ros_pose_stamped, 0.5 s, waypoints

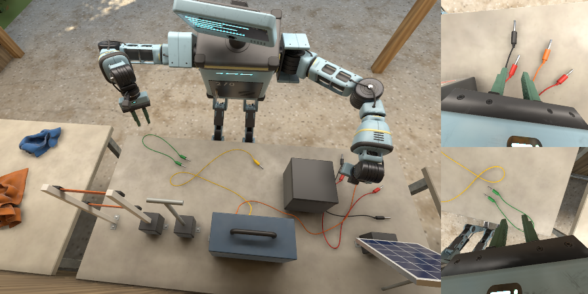R 386 -383 231, 32 14 -94, 42 -91 0, 31. L 488 524 72, -37 15 -92, 35 94 1, 31. Base. Camera 930 19 997, -50 -7 -86, -9 100 -2
right_pose: {position: {x: 0.3860, y: -0.3833, z: 0.2305}, orientation: {x: -0.961, y: -0.212, z: -0.172, w: 0.036}}
right_gripper: {position: 0.0308}
left_pose: {position: {x: 0.4879, y: 0.5238, z: 0.0724}, orientation: {x: -0.174, y: -0.963, z: -0.039, w: 0.201}}
left_gripper: {position: 0.0311}
base: {forward: 0.0000, left: 0.0000, turn_left: 0.000}

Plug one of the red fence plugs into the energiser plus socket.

right_pose: {position: {x: 0.3859, y: -0.3834, z: 0.2303}, orientation: {x: -0.961, y: -0.212, z: -0.172, w: 0.036}}
left_pose: {position: {x: 0.4841, y: 0.5238, z: 0.0207}, orientation: {x: -0.184, y: -0.961, z: -0.041, w: 0.201}}
base: {forward: 0.0001, left: 0.0000, turn_left: 0.000}
